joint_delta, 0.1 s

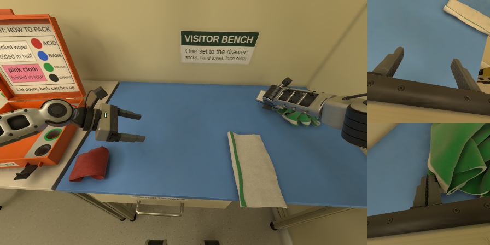R joints 72 32 -104 42 44 -40 81, 679 -423 818, 59 -42 -69, -58 -82 0, 2. L joints 53 67 -72 110 116 -35 -57, 433 151 922, 26 -79 -56, -95 -31 0, 90. Torso joints 422. Base. Head 0 48. Camera 118 1 1294, 67 0 -74, 0 -100 0

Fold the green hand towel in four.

R499503500501506498494502 L501499500500499499502500
